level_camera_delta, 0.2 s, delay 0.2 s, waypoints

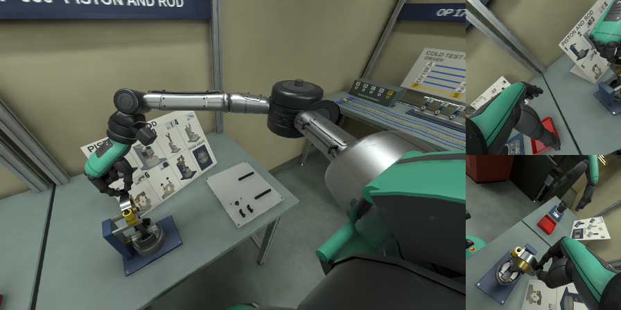R -272 349 269, 1 100 0, -76 1 -65, 2, tips 14 35 124, 16 57 125, 7 45 63, -10 42 57, -22 42 51. L -436 269 91, 0 100 0, 54 0 -84, 96, tips 15 12 123, 21 -106 124, 4 -106 125, -13 -107 122, -28 -104 102. Base. Camera 581, 1 65 76, 100 -2 0

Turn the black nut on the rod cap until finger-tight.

R500499501500514500498t503513496i502488496m500500499r500499500l501499501 L500500500500500500500 B500500500
